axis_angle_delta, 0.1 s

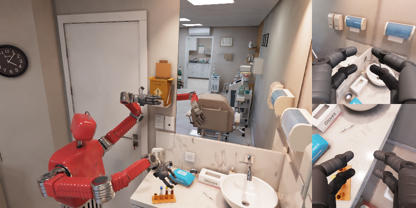R 600 170 257, 55 39 -74, 48 -87 -10, 34, tips 18 -25 147, 18 25 147, -18 25 146, -18 -25 147. L 401 412 704, 89 46 -8, 46 -88 8, 24, tips 19 20 146, 18 -20 146, -18 -20 146, -18 19 146. Camera 914 -880 1099, -37 88 -29, 92 38 1

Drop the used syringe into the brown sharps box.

right position: 0.0 0.0 0.0; gripper: 3.4; thumb: 0.0 0.0 0.0; index: 0.0 0.0 0.0; middle: 0.0 0.0 0.0; ring: 0.0 0.0 0.0
left position: 3.5 -1.2 -3.9; rotation: -0.61 0.61 -0.51 2.4; gripper: 2.4; thumb: 0.0 -0.1 0.0; index: 0.0 0.1 0.0; middle: 0.0 0.0 0.0; ring: 0.0 -0.1 0.0
